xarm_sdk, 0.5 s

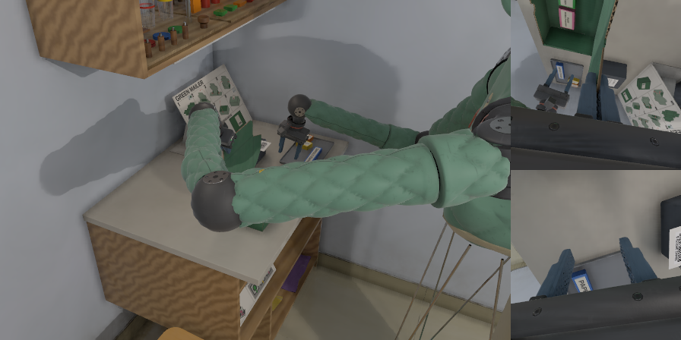R 771 -322 108, 16 0 -99, 99 1 16, 58. L 854 -3 266, 1 -58 -82, 100 2 0, 2. Base. Camera 151 1107 1048, 39 -74 -55, -88 -48 1
right.set_servo_cartesian([771.0, -322.3, 108.3, 170.9, -0.1, 90.7])
right.set_gripper_position(448)
left.set_servo_cartesian([854.3, -3.1, 265.7, -180.0, 35.2, 91.4])
left.set_gripper_position(17)
base.move(0.0, 0.0, 0.0)

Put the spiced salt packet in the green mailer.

right.set_servo_cartesian([790.7, -462.1, 89.0, 175.0, -0.2, 87.4])
left.set_servo_cartesian([854.5, -3.8, 265.1, -179.9, 35.2, 91.4])
left.set_gripper_position(3)
